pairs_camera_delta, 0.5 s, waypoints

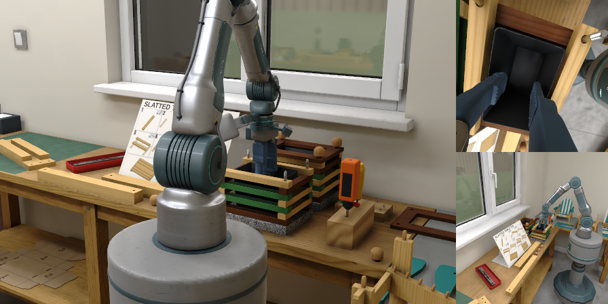R 95 64 1668, 0 97 26, -54 22 -81, 45. Base. Camera 647, 0 -96 -27

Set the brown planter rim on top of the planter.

position x=+18 y=-73 z=-25 rotation rx=-0.1 ry=+0.0 rz=+0.0 | base forward=+0 left=+0 turn_left=+0.0
